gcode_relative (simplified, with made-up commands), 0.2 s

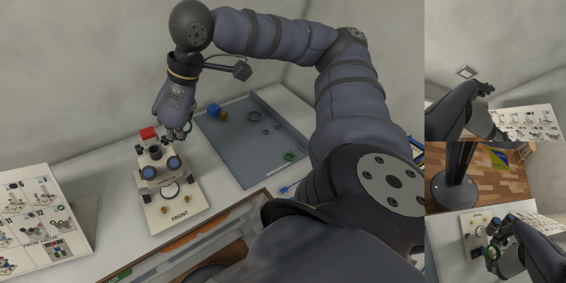R 405 -212 307, 35 -27 -89, -35 85 -40, 29, tips 14 24 124, 24 68 125, 6 69 125, -10 43 56, -22 42 51. L 550 200 443, 0 0 -100, -100 0 0, 96, tips 15 12 123, 21 -106 124, 4 -106 125, -13 -107 122, -28 -104 102. Base. Head -40 50. Camera 109 -49 646, 49 -41 -77, -64 -76 0

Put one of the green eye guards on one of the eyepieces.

T1 G91 G1 X-14.6 Y30.9 Z9.9 A-1.0 B-1.2 C7.6 S14.7
